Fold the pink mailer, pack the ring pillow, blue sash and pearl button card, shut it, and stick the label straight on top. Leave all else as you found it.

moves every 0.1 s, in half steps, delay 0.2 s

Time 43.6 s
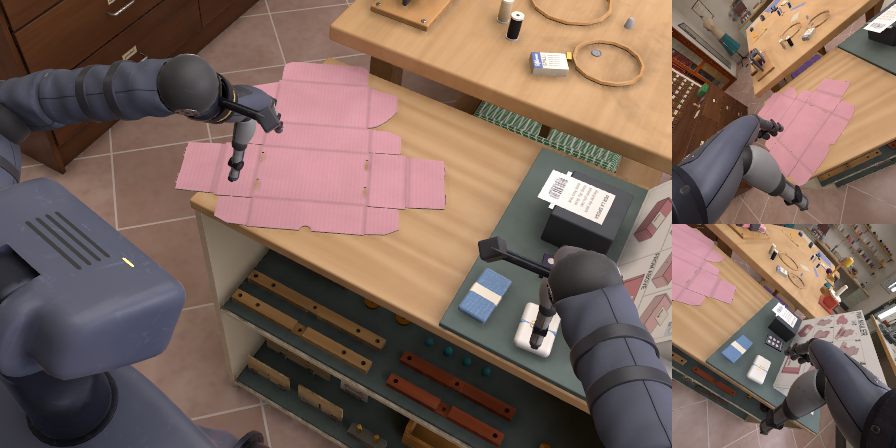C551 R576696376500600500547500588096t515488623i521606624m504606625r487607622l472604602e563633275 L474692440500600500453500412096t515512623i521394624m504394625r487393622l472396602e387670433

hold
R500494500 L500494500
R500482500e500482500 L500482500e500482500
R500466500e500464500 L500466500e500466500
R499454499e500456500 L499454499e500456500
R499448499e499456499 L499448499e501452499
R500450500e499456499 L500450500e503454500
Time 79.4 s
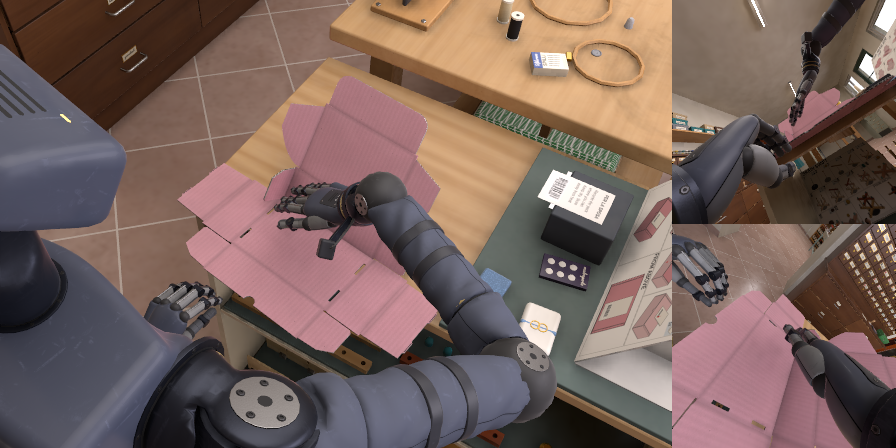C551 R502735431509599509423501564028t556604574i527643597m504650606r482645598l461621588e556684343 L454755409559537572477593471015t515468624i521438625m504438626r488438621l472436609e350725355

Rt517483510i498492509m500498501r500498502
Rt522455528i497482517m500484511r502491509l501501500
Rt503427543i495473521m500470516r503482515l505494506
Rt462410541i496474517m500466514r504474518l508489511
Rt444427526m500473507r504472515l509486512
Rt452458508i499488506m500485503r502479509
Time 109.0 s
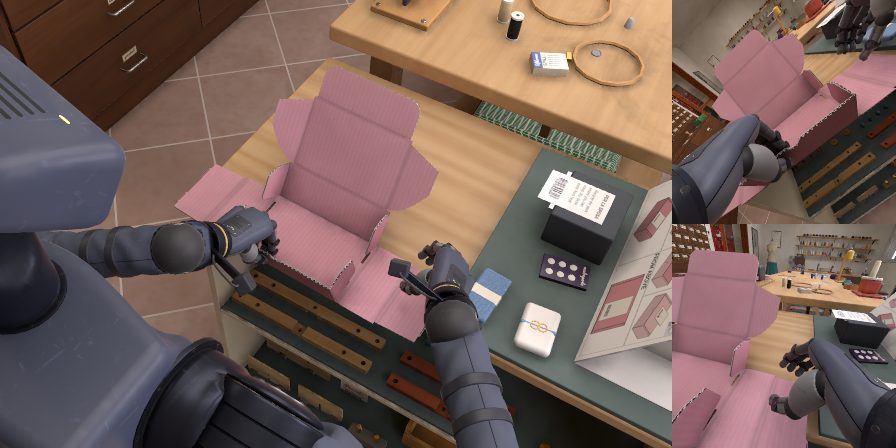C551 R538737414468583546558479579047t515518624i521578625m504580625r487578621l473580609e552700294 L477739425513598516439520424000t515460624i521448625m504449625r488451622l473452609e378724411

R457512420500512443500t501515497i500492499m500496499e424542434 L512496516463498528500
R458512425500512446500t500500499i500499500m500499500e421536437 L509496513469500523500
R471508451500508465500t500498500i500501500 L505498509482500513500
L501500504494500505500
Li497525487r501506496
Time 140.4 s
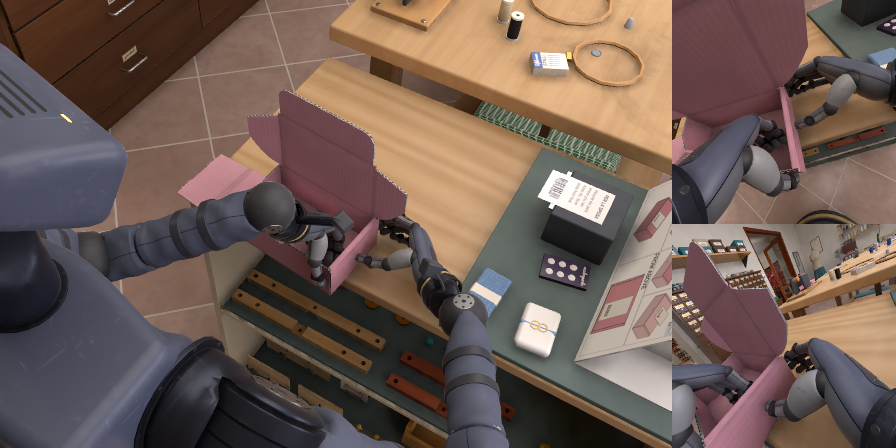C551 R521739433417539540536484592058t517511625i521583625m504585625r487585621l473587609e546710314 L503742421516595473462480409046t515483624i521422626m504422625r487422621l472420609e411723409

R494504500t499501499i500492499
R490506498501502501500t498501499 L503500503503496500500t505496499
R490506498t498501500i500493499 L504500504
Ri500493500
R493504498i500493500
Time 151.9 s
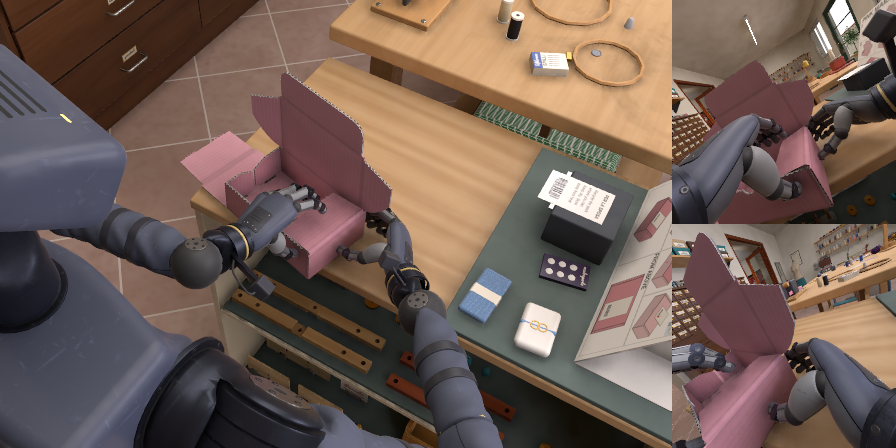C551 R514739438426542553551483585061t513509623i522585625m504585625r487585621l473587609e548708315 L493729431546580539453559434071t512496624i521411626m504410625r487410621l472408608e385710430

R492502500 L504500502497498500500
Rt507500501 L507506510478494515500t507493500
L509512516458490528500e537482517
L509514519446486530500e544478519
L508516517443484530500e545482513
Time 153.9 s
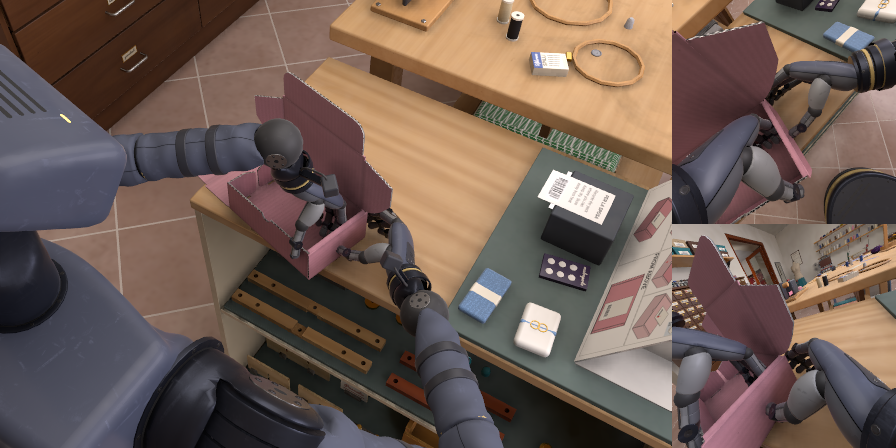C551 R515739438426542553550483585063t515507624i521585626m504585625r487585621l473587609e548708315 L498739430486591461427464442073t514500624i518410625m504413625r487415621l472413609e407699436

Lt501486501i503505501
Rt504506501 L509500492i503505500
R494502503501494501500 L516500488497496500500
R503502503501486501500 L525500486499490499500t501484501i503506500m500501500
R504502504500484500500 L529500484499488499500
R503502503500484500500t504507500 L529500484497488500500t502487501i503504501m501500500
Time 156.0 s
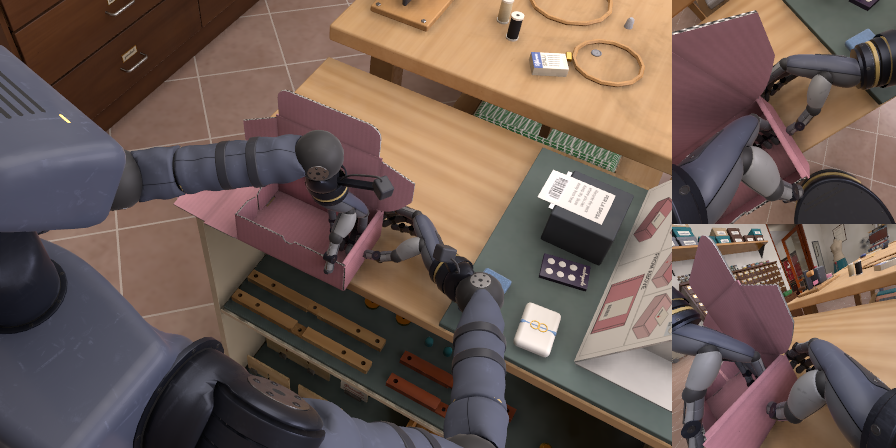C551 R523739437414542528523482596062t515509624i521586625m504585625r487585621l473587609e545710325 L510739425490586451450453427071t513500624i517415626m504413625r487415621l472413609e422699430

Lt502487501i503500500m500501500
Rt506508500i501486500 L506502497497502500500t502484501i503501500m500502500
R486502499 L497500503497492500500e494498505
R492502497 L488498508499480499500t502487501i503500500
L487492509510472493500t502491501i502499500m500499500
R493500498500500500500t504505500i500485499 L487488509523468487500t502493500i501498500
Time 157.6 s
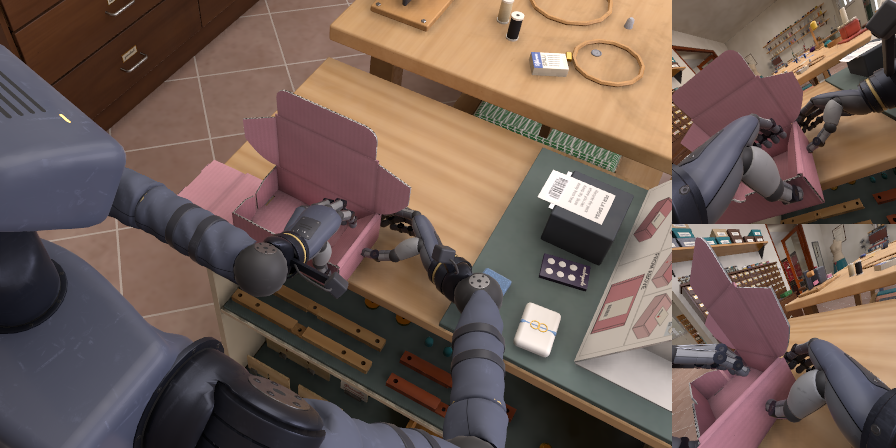C551 R523739437414542528523482596057t517511625i521581626m504585625r487585621l473587609e545710324 L507731424532589533460544420076t512502624i521410626m504410625r487411621l473410609e413702432

L511508509478510520500t504488501e504480513
Rt499499500i500495499 L509508510478500520500t503487501l499497499e514484506
L505504506487498512500t502486500
Ri500495500 L501506504494498505500t502486500
Rt501499500 L500508506t501486500
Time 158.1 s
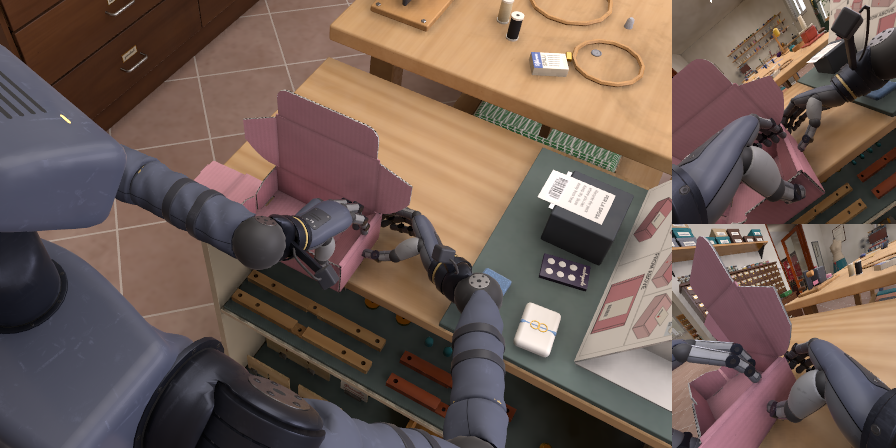C551 R523739437414542528523482596059t514510624i521583625m504585625r487585621l473587609e545710324 L510732424523596517439528426075t516500624i521409625m504410625r487410621l473411609e412695437

Rt501499500 Li500504500
hold
Rt501499500 Lt500486500i501505500
Ri501494500 L500506506500498500500i501506501
Rt502499500 L493502501513488488500i501507501
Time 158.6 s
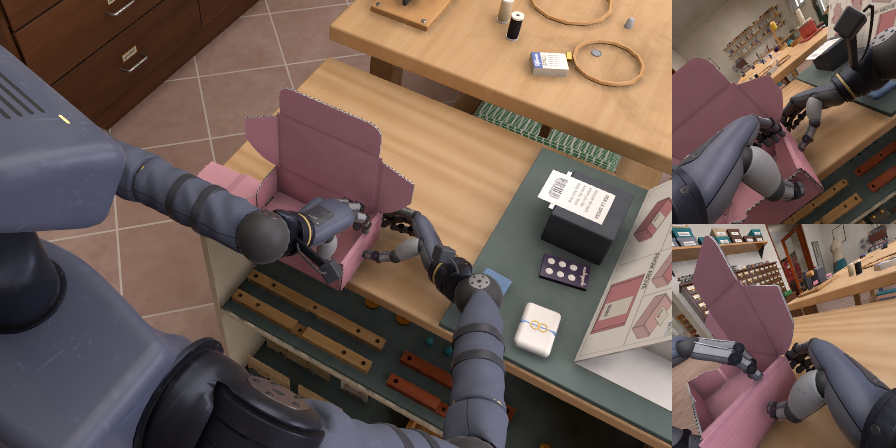C551 R523739437414542528523482596060t514510624i520584625m504585625r487585621l473587609e545710324 L510732424522596517439527425074t517498624i521407625m504410625r487410621l473410609e413695437

Rt502499500 L486496497522474477500t499485500
Rt501499500 L484496501508456479500
L485500511484446488500t499488501i499499500e527530467
Ri501492500 L491504514478462496500i499497500
Lt501490501
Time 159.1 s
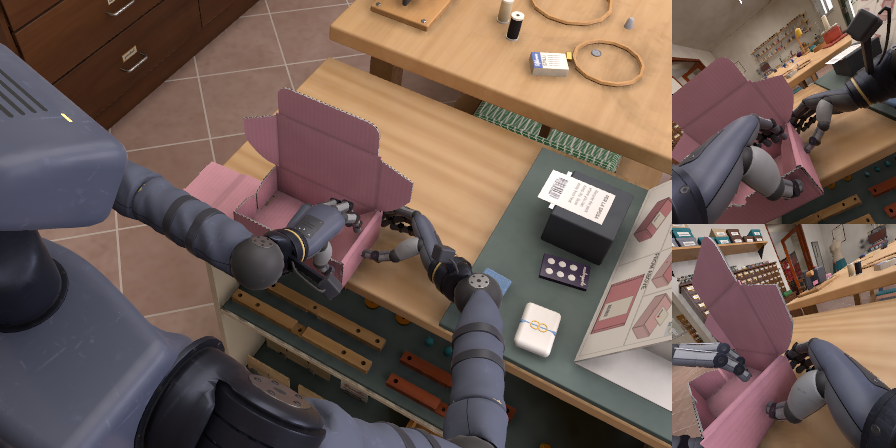C551 R523739437414542529523482596062t515509624i521586625m504585625r487585621l473587609e545710324 L507731424529591528462538416067t515494624i522414626m504410625r487410621l473410609e415702431

Ri500490500 Lt502491500
Ri500490500
R500500500500500500500 L500500500500500500500t503492500
R500500500i500490500 L500500500
Lt503493500
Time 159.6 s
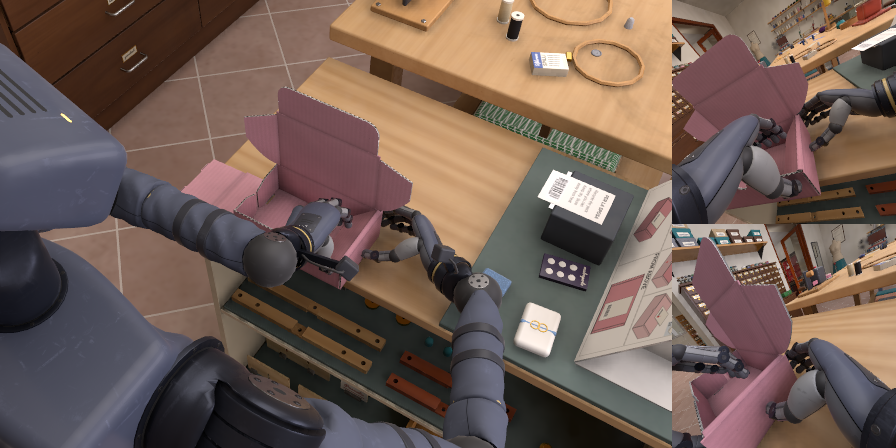C551 R523739437414542529523482596062t515508624i521586625m504585625r487585621l473587609e545710324 L506732425526594524472531409068t513494625i521411626m504410625r487410621l473410609e416703430

Lt503494500
hold
Rt500501500 L500504506487496498500t503495500
R496502496500496500500 L497510514462488500500
R495502494 L496516520443488500500
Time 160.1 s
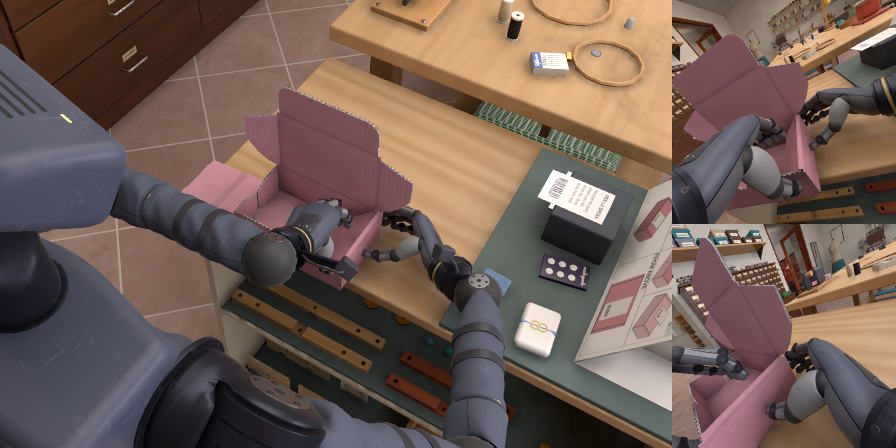C551 R523739437414542529524482596061t515508624i521584625m504585625r487585621l473587609e545710324 L506732425526594520473527408069t515494624i521411626m504410625r487410621l473410609e415703430

L498520518435494500500t503494501
L504518513439512502500e476500509
Ri501493500 L517512506453536505500
R496502498 L521508502470544503500t503492500
R494502500 L520504498483534499500
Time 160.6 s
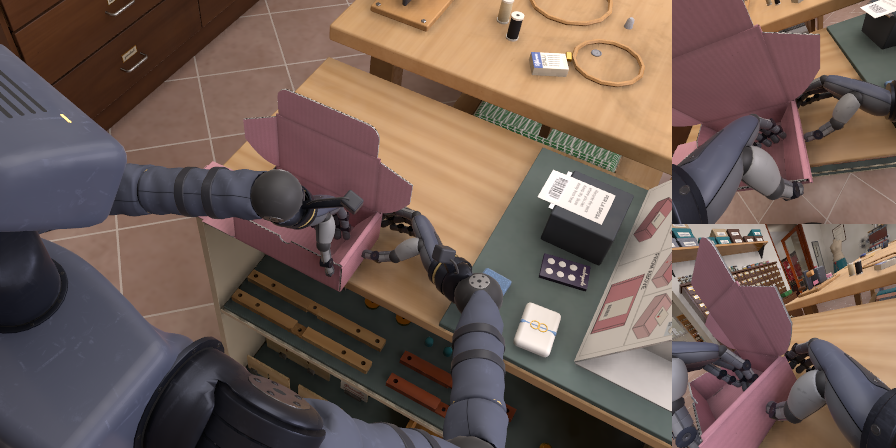C551 R523739437414542528523482596060t515509624i521584625m504585625r487585621l473587609e545710324 L506737426522594473470480407072t515497625i521410626m504410625r487410621l473410609e411705430

R490500501i500493500 L516500496493524498500i501500500
R486500502 L515500492497518497500
L513500494499514496500t500490500i505501500
hold
R484502501501498499500 L509500495t499490500i507502500
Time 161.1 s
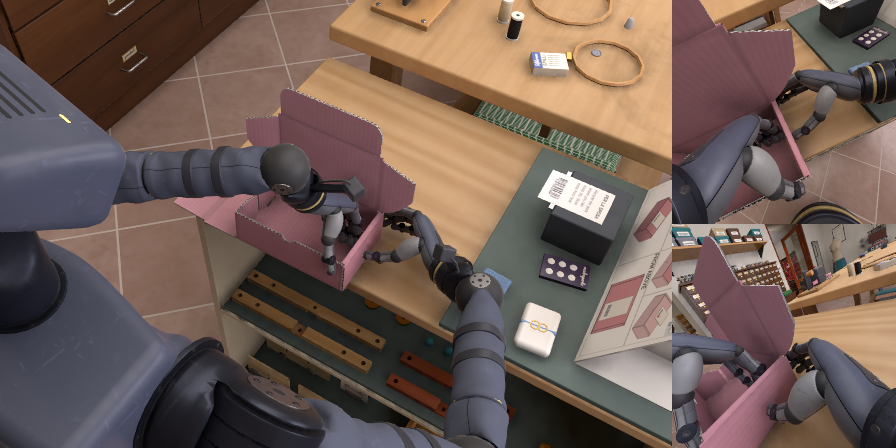C551 R523739437414542528523483596063t513507624i520584626m504585625r487585621l473587609e545710324 L509737425513591460449471419073t517498624i516409625m504410625r487410621l473410609e411703432

R484502501i501494499 Li506502501
Rt504504500 Lt499489501i507502501
Rt504504501 Li506503501
Rt504505501 Lt499489501i506503501
Rt505505501i502494501 Lt499488501i506503501
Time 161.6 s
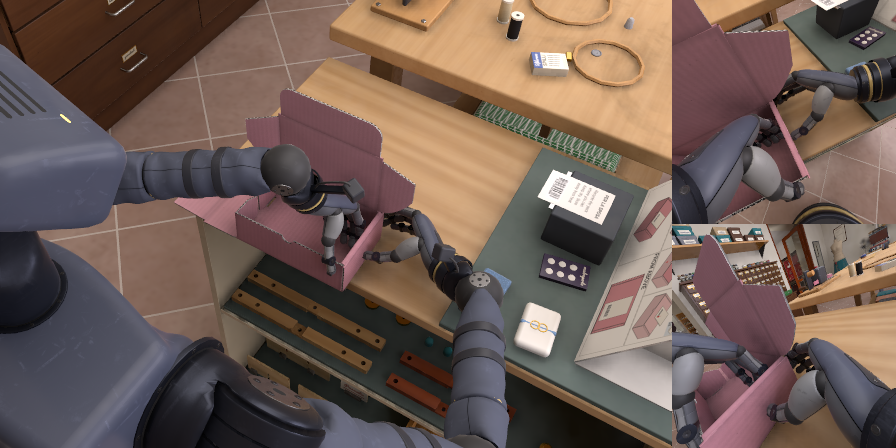C551 R523739437414543528522482596063t513507624i520584625m504585625r487585621l473587609e545710324 L510737425513591459448471420073t516497624i518409625m504410625r487410621l473410609e411703432

R487502506 L511498501i507504501
R492502515t505505500 L515498511
R495502524t506506500 L519498518
R496502525 L520498519t500487500i508505500
R496500525 L520498519
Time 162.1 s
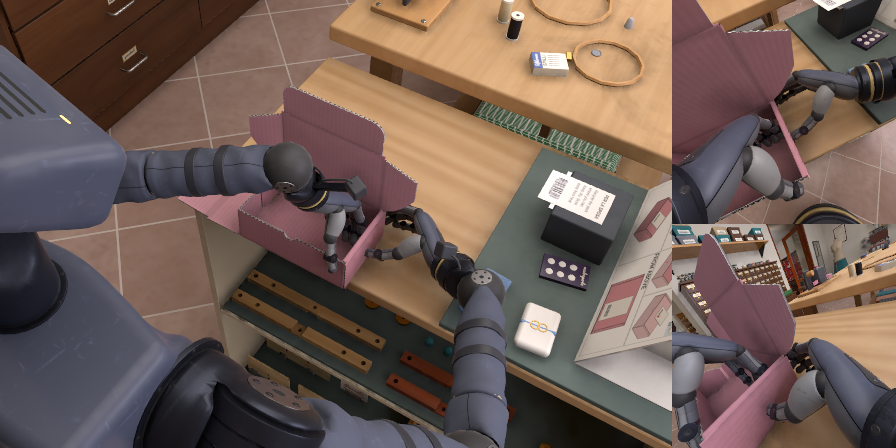C551 R524739440414543528522482596063t513507624i522585625m504585625r487585621l473587609e544710328 L511738428513591459448471419073t515497625i519409625m504410625r487410621l473410609e412702432

R495500527501498501500i500493500 L520498519
R492500521t506507500 L518496514i508506501
R487500512t507507500 Lt499487500
Ri501492500
Lt499487500i507507501
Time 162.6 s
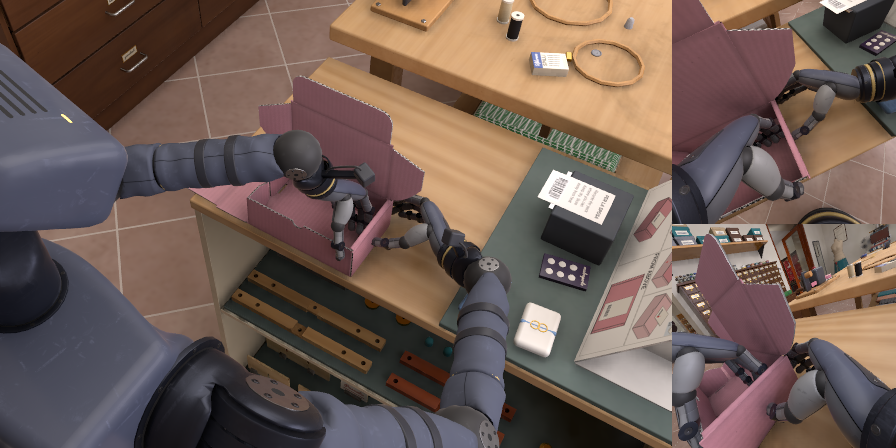C551 R527739444414542528522482596063t514508624i521586625m504585625r487585621l473587609e543709333 L513738433513590459449471419072t516497624i520409625m504410625r487410621l473410609e414701433

hold
Rt507508501 L510498493497506497500t499486501i507507501
L509498492
L509496489496506498500t498492502i508500501m500495500r500494500l499494497
Rt508509500i500492500 L508494488t499493501
L510492491490504501500t499494501i509499501
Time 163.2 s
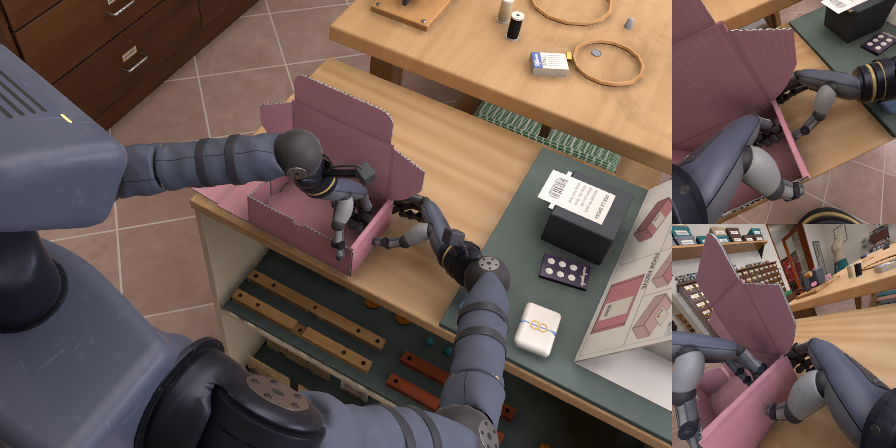C551 R527739444414543528522482596063t514507625i521585625m504585625r487585621l473587609e543709334 L513737433512590459449471419072t515497624i521409626m504410625r487410621l473410609e414700433

Rt508510500i500492500 L513490494483504508500t500495501
R484502504 L514488495478504515500t500496501i509498500
L517490495475502517500t501497501
Rt506511499 L519490494477498516500t502496500i508498499
L519492494481494512500t502498500i502498500m500501500r500505500l500501500
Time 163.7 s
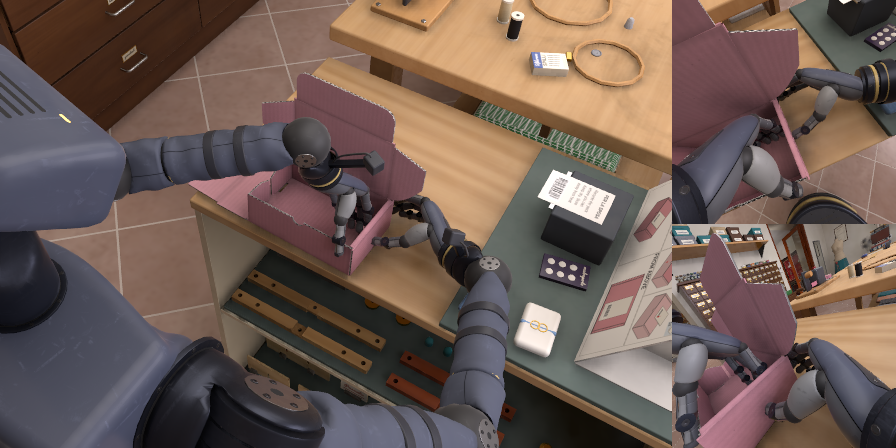C551 R527739444414543527522482596063t516507625i521585625m504585625r487585621l473587609e543709334 L513736433506587451453459422077t513499625i522407626m504405625r487404621l473407608e419698433

Rt506512499i501492500 L517494495483490508500t502493500i500502500m500503500
Rt507513500 L516494496484488506500t501505499i500497499m500499500r500499500l499495498
L513498496487490506500t500500499i502501499m500504500r500502500l499498499
Rt506513500 L511500498493496504500t500501499i503502500
Rt506513500 L510500499497500500500t500496500i504501500m500502500
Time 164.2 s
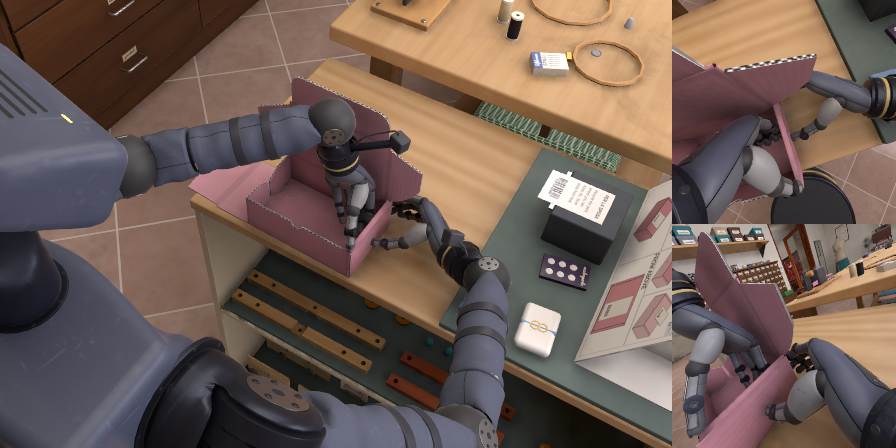C551 R526740444414542527521482596062t515507624i522584625m504585625r487585621l473587609e543709334 L516734433501577437470440426075t515497625i518408626m504406625r487406621l473408608e429692430

Ri499494499 L510502499499500499500t501482500i503509501m501505500
Rt506514499 L509504498t502471497i503515500m501509499r500504500l499500500
L507508493502502493500t503459491i503522499m501514499r500504500l499500500
Ri500494500 L506508492505502493500t499508500i502502500m500501500e491506502
L505510493t498510500i503501500
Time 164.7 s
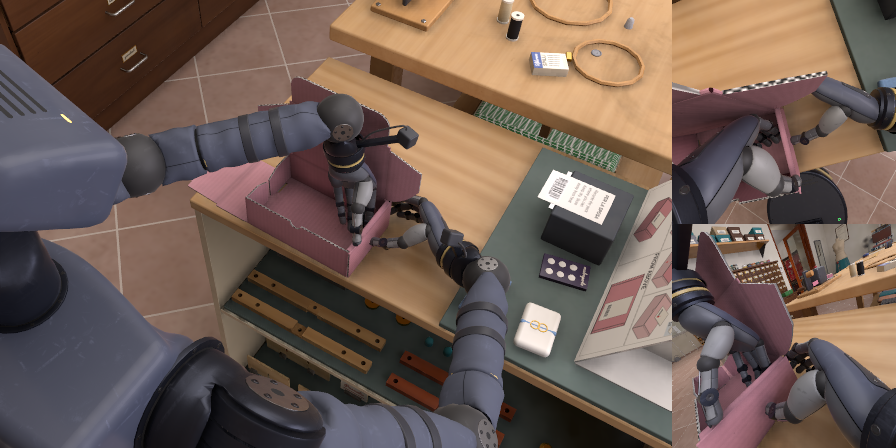C551 R526740444414543527521482596062t515507624i521584625m504585625r487585621l473587609e543709334 L517734434501576435474438426057t516485625i517413625m504413625r488410621l473412609e431692430

L506512495500502497500t498512500i504500500l500499499
Ri500494501 Lt498509499i505499500m500498500
Rt505514500
Ri500495501 Lt500499500i506497500l500499499
Lt500496500i506497500
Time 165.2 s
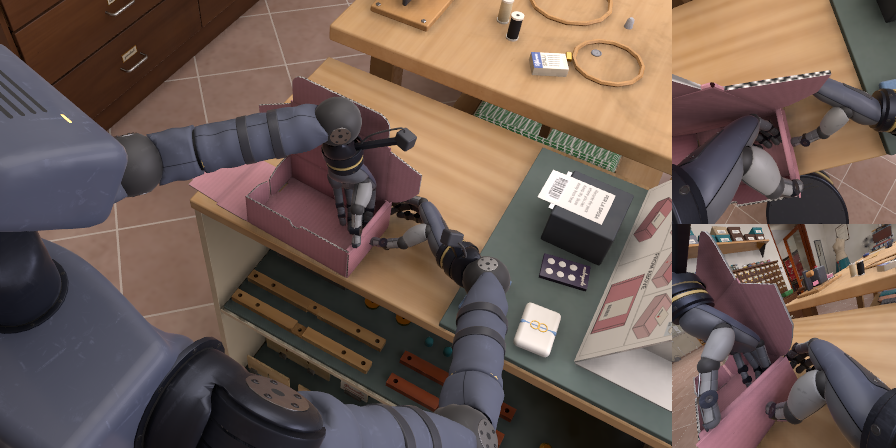C551 R526740444414543527521482596061t516508624i521584625m504585625r487585621l473587609e543709334 L517735434503578437474440425065t515496624i517417625m504414625r488413621l474416611e429692431

L506500492496504498500t501497500i507495500m500498500r500499500l499495499
L507494493490508501500t500499500i507494500l498492498
Ri501495499 L509492495489514502500i508495501l499494499
L509494495494520500500i509496501l499496499
L507500493499520496500
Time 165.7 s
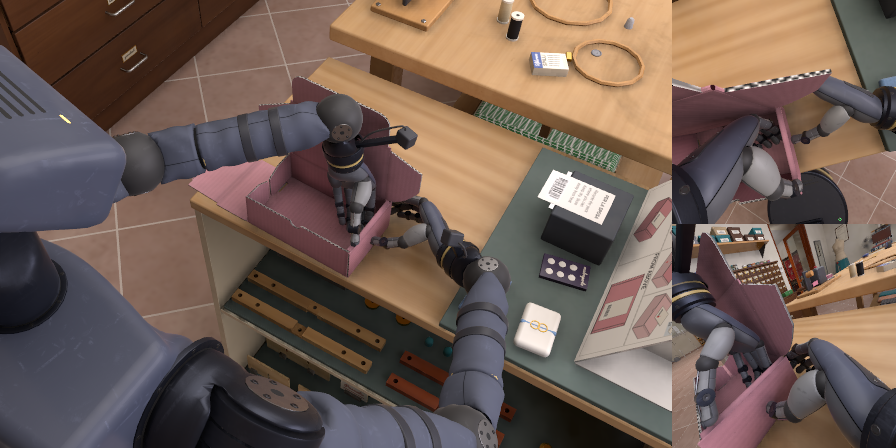C551 R526740444414543527521482596060t515510625i521585626m504585625r487585621l473587609e543709334 L516735434499575434473437427066t515494624i519413624m504413625r488412621l473412610e430691430

L507504493502514493500i509498500
L508508490503508492500t500496500i503501500m500501500r500502500l500502500
L508512490503506492500t501487500i501505500m500503500
L508510490t501479498i501509500m500506499l500502500
Rt505512499 L506508489499504496500t501486500i502506501m500505500
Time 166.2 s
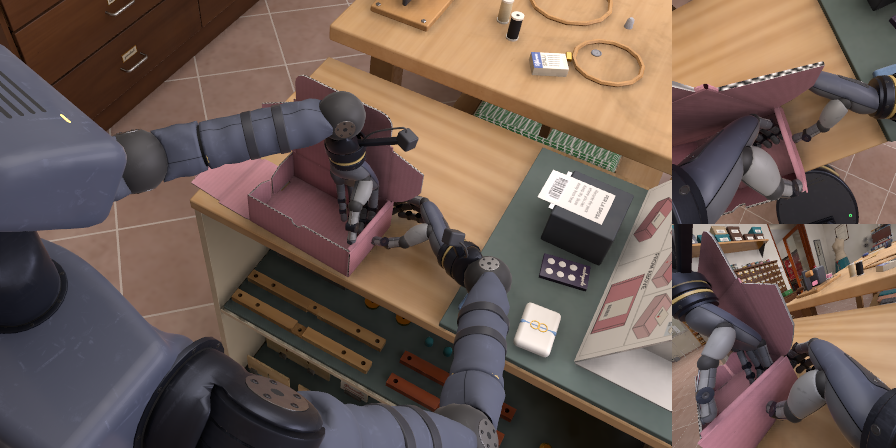C551 R527740444414543527521482596060t515510625i521585625m504585625r487585621l473587609e543709334 L516735435494577436466439429064t515493624i520415625m504413625r488413621l473411609e431690430

Lt502492500i502503501m500502500r500506500l500506500
Lm500499501
Rt505511499 Lt502495500i503502500
Lt502496500i503501500m500498500
Lt502497500i503500500
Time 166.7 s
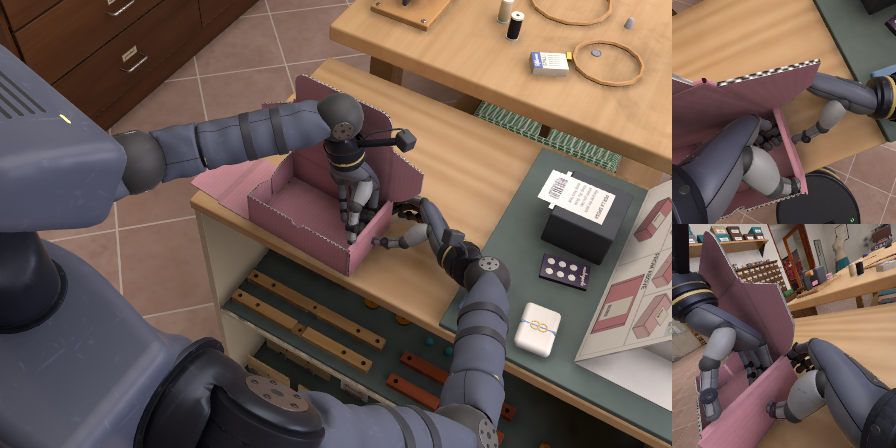C551 R527740444414543527521482596060t515510624i521585625m504585625r487585621l473587609e543709334 L516735435495577437464440429059t513490624i518416625m504417625r488419621l473418609e431691431

L506504489496504501500i502500500r500499500l500499500
Rt505511500i500494501 L506496489491504505500t502499500i502499500m500498500r500496500l500496500e517482498
L508492490491500505500t502502500i502498500m500498500r500493500l500496501e513478502
L508494490494492500500t501503500i504499500m500498500r500493500l500496500e503488506
Rt505511500 L505496490497492497500i505499501r500496500l500498500
Li506500501l500497499
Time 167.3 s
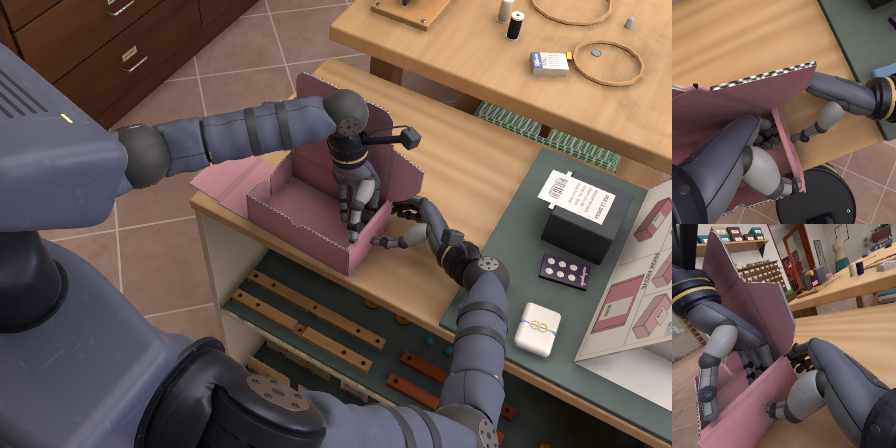C551 R526740444414542527521482596061t515509624i521585626m504585625r487585621l473587609e543709334 L517734434494575434469436430064t515492624i516413625m504414625r488414621l473413610e432687431

Rt505510500 L506502492500500497500
L509506492502502496500i506501501l500499500
L508508490503502494500t500497500i504500500m500501500r500502500l500501500
Ri501494499 L506510492502502493500t500491500i504503500m500502500
L506512492500502494500t501484499i503505500m500504500
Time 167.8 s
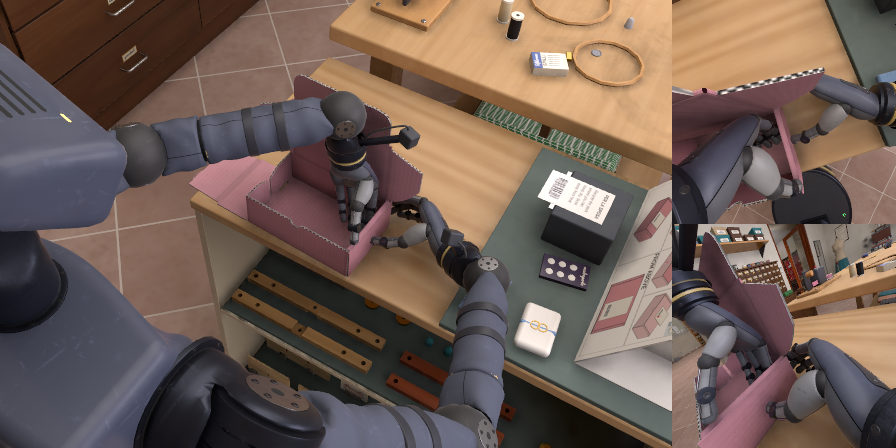C551 R526740444414542527521482596061t515509625i521585626m504585625r487585621l473587609e543709334 L516735435497576435470437428064t515493624i517414625m504413625r488412621l473411609e431688432

Lt500490500i503502501m500502500r500505500l500504500
Lt500492500i504500501
Lt500493500
Rt505509499 Lt500495500i504499500m500499500
Lt500496500i504498500
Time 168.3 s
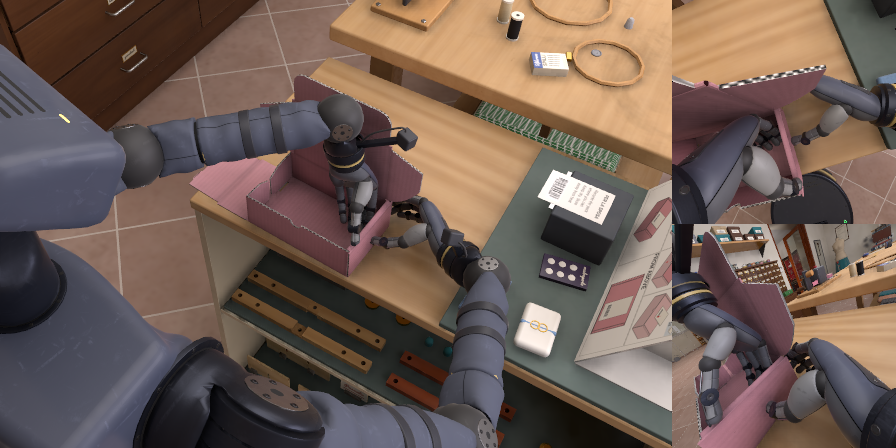C551 R526740444414543527521482596060t515509625i521585625m504585625r487585621l473587609e543709334 L517735435499577436470439427060t515492624i517416625m504416625r488418621l473416609e430689432

Ri500494500
R490498504 L502508490500498497500t500497500m500499500
R491498502 L496506493502488496500i504497500
R494498500t505509500 L492506497504478496500
R497498500 L489504499507474496500t500497500
R499500499 L487500501522476494500
Rt503505500i500494500 L487490501544480489500t500497500
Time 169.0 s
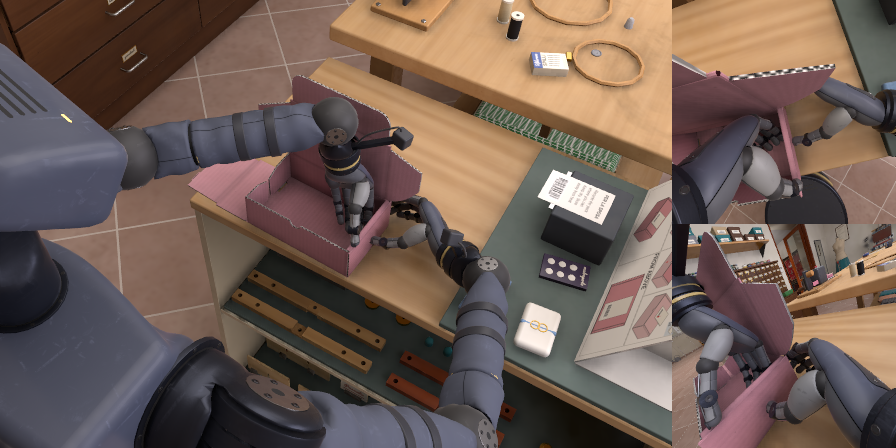C551 R526739444413542527521482596059t516511624i521585625m504585625r487585621l473587609e543709334 L516735435508579439478441422063t515493624i520414625m504415625r488419621l473416609e425692433

Rt501503500 L490480495564488490500t500498500i500501500r500496500l500498500
L493478490572498493500t499496500e497490508
R500500500t500500501i500496500 L501478486575506499500e517480504
Rt499499500i500497500 L502482485575508505500l500498500e531480496
Rt498498500 L505490485562520506500t499494501e523482498
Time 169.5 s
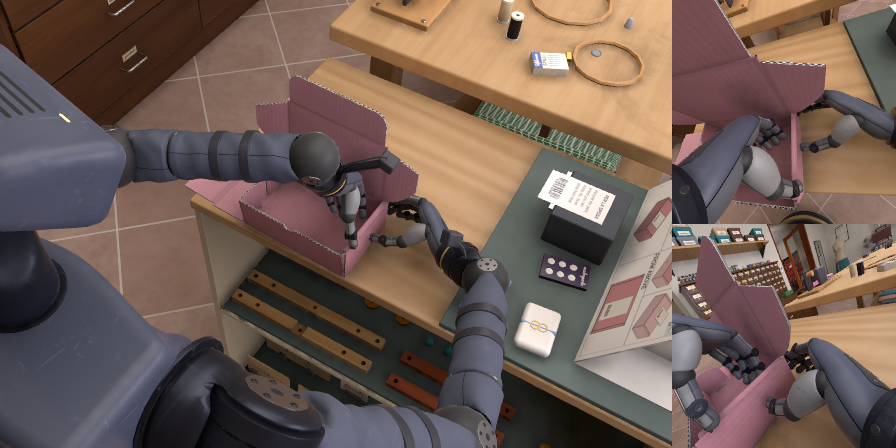C551 R526739444413542527521482596054t518515624i521583625m504585625r487585621l473587609e543709334 L514731436520595478484481403065t516495624i521414625m504415625r488416621l473415609e421692435

Rt498497500i500498500 L512498489538544509500e497478514
Rt498496500 L513510499509550516500t499494501e485476519
Rt498496500i500498500 L509518510481530523500t499494500e495478513
Rt499497500i500499500 L505520512472512520500t498494500
L503514506485504511500t496494500
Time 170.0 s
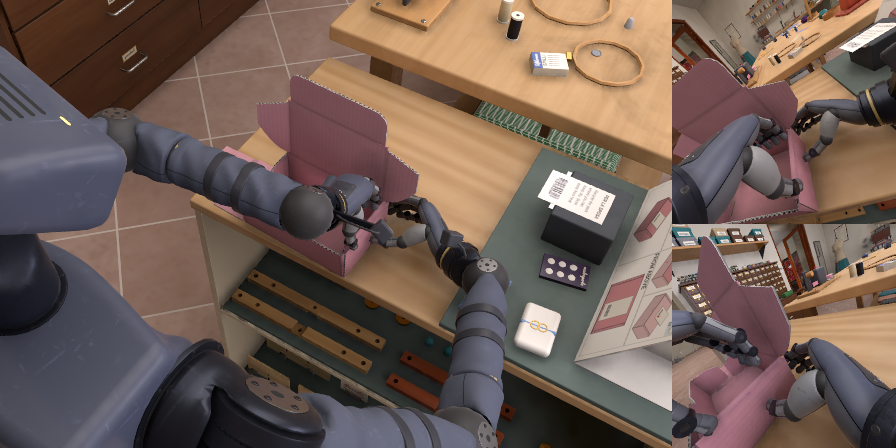C551 R526739444414542527522482596058t516511625i521583625m504585625r487585621l473587609e543709334 L517727434514598511455516412063t517493625i521414625m504415625r488415621l473413609e424684438

Lt497494500
Ri500499500
hold
Lt498495500
L497508503500500500500
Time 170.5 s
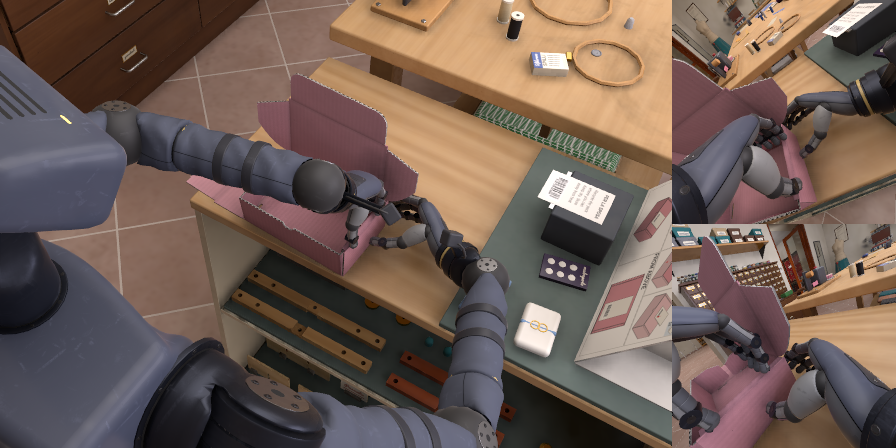C551 R526739444413542527522482596061t515509625i521584625m504585625r487585621l473587609e543709333 L518729434506600500452503412062t515492625i521414625m504415625r488415621l473413609e425683438

hold
hold
L498502504491500508500
L500498508482502513500
L498496507485514511500t500499499
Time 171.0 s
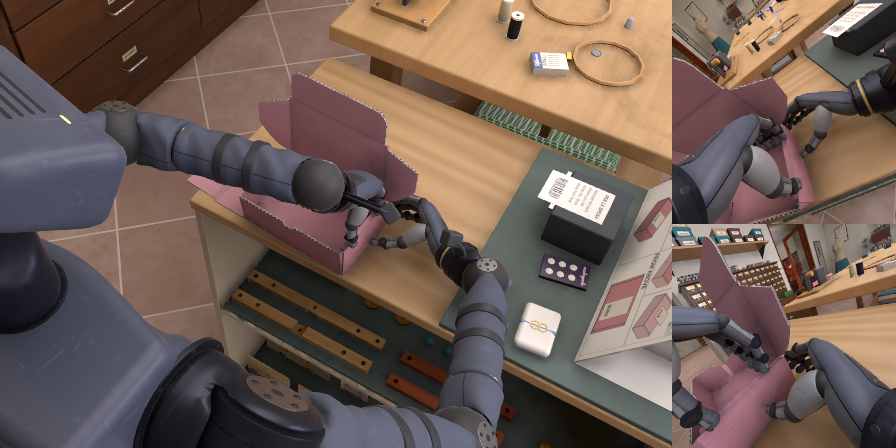C551 R526739444413542527522482596061t515509625i521585625m504585625r487585621l473587609e543709333 L517729434507600499452503412061t514491625i521414625m504415625r488415621l473413609e425683438

Ri500499500 L494500505494524505500t501503500i500499501
L494504503504518496500t501504500
L494506500509508492500t501504500
hold
Ri500501500
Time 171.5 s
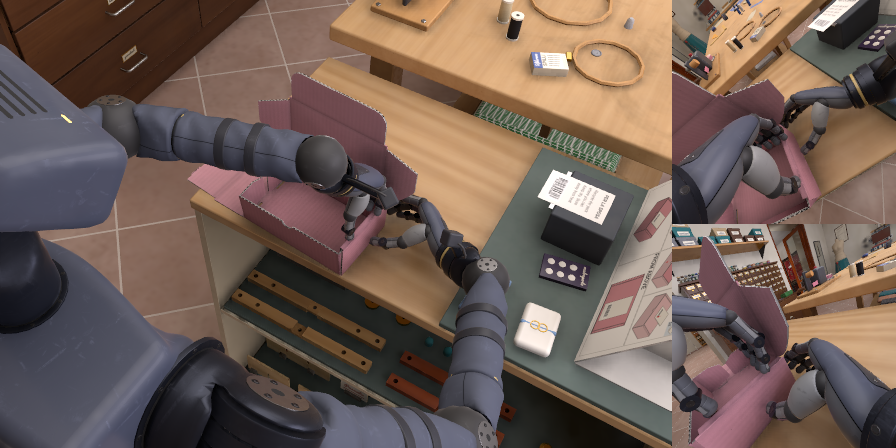C551 R526739444413542527522482596061t515509625i521584625m504585625r487585621l473587609e543709333 L517728435501600493442495419060t514490625i521415626m504415625r488415621l473413609e422682439

L500500500
R501500501 L500502500501500499500
L500502497503500497500t501501500
R501498501 L499506496507500493500
L497510494513500488500
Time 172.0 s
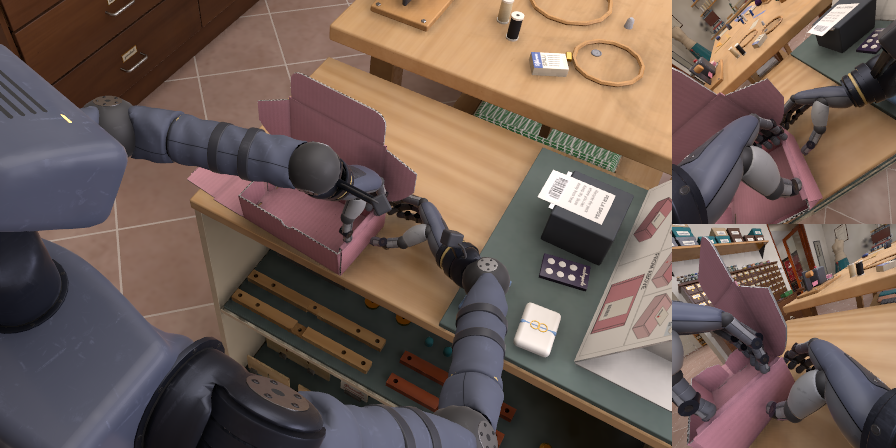C551 R526739444413542527522482596061t515509625i521585625m504585625r487585621l473587609e543709334 L517728435503600495441498419061t514491624i521415626m504415625r488415621l473413609e422683439

L496512496512502492500
L499516499506500497500
L500516500t502501501
L500516500501500499500
Lt503501501
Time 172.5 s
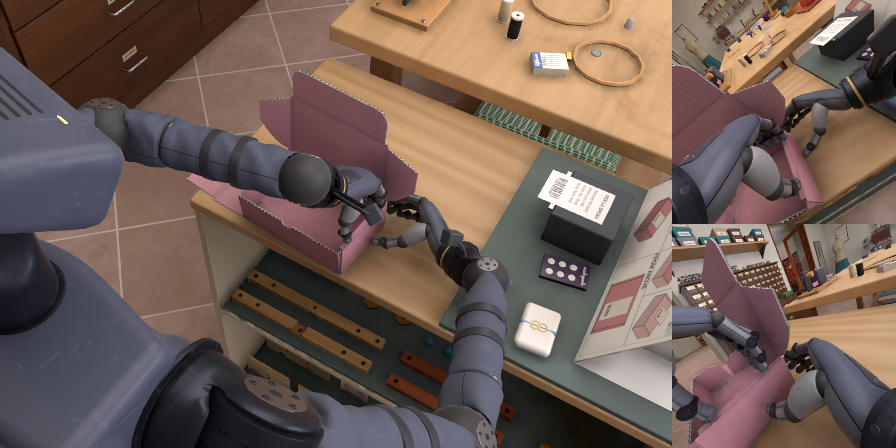C551 R526739444414542527521482596061t515509625i521585625m504585625r487585621l473587609e543709334 L517728435508600501441506420061t514491624i521415626m504415625r488415621l473413609e420684440

hold
Lt504501501
Lt504502501
R503502503
hold
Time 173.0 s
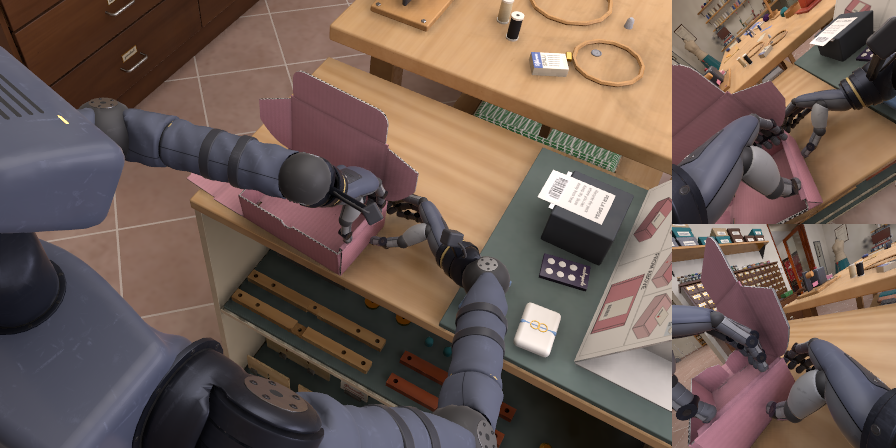C551 R526739444413542527521482596061t515509625i521585625m504585625r487585621l473587609e543709334 L517728435509600501441506420061t514491624i521415626m504415625r488415621l473413609e420684440

R503502503 Lt504502500
hold
hold
hold
Lt503502500
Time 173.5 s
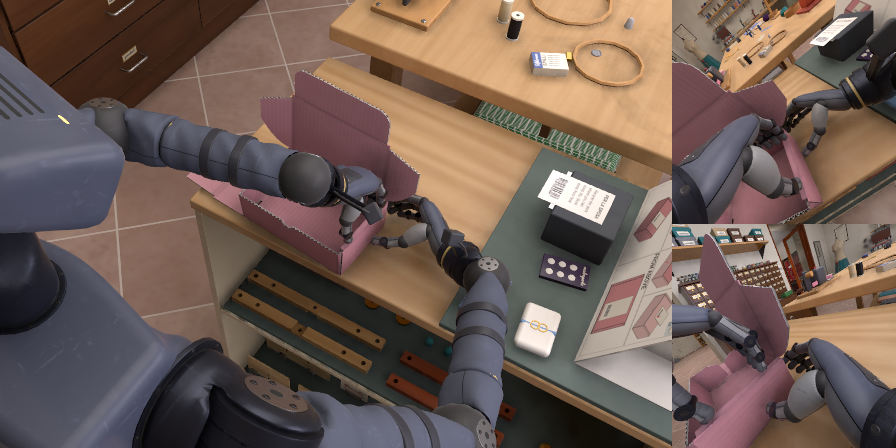C551 R526739444413542527522482596061t515509625i521585625m504585625r487585621l473587609e543709334 L517728435509600501441506420061t515491625i521415626m504415625r488415621l473413609e420684440

L497518500504496499500
L494518503506488497500
L494520503504484499500
L496526501499488501500
L499532501496496504500
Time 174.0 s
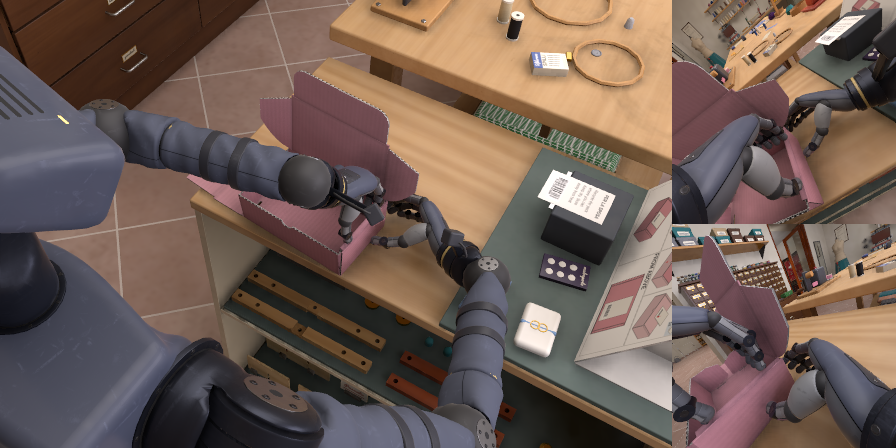C551 R526739444413542527521482596061t515509625i521585625m504585625r487585621l473587609e543709334 L516728435509600503445507417062t515492624i521415626m504415625r488415621l473413609e421684439

L500536500494500505500
L500538500495500507500
R503504503499502501500 L500538500
hold
hold
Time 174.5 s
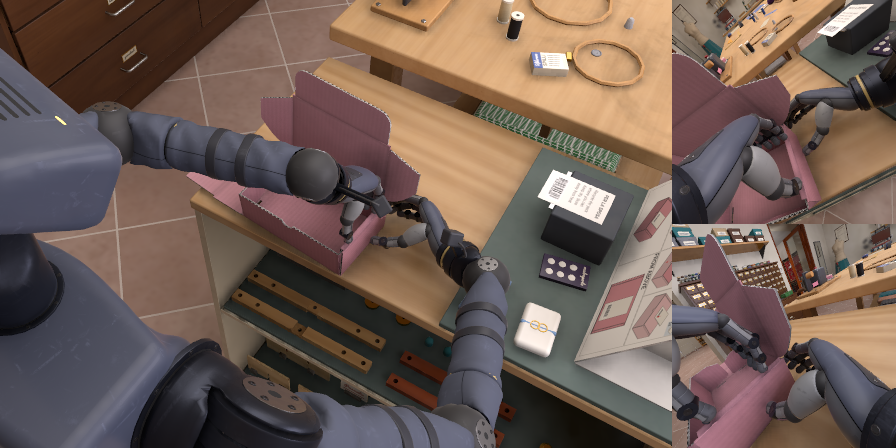C551 R526739444414542528522482596061t515509625i521585625m504585625r487585621l473587609e542709334 L516728435505600497447501415062t515492624i521415626m504415625r488415621l473413609e422684438

Lt502502501
hold
R504502502
Lt502502501
hold
L497532500503498500500
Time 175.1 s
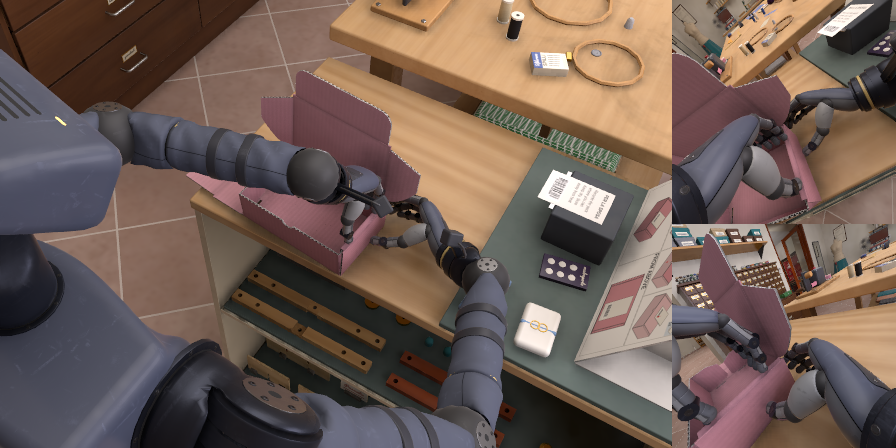C551 R526739444414542528522482596061t515509625i521585625m504585625r487585621l473587609e543709334 L516728435505600497447500415062t515492624i521415626m504415625r488415621l473413609e422684438

L497518500i500500499
L496506498509494495500
L493500495520486487500e494506500
L489500494521476481500
L486506499506464483500i500500501
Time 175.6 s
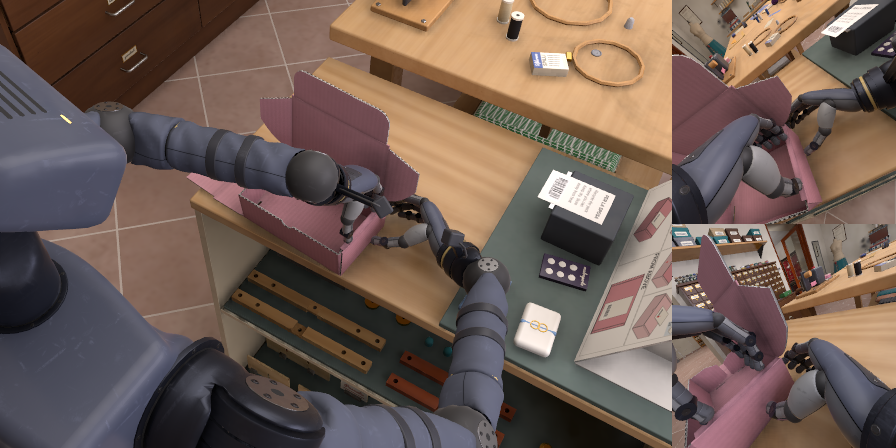C551 R527740445414542528522482596061t515509625i521585625m504585625r487585621l473587609e543710334 L516728436507600500450504413062t515492625i521415625m504415625r488415621l473413609e422685439

L486514505486460491500
L492520510466472496500
L498524510455484498500
L495526510450486499500
L495524507449486501500t499502500e492512497
